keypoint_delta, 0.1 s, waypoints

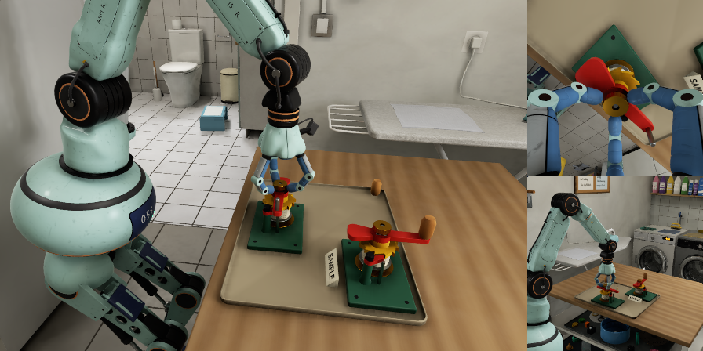R 40 385 648, -1 100 2, 21 2 -98, 34, tips 0 -25 133, 22 12 133, -21 12 132. Base. Camera 479, 1 48 88, 100 -2 0

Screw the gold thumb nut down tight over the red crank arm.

R502500500472500479526500522t500500500i500500500m500500500 B500500500
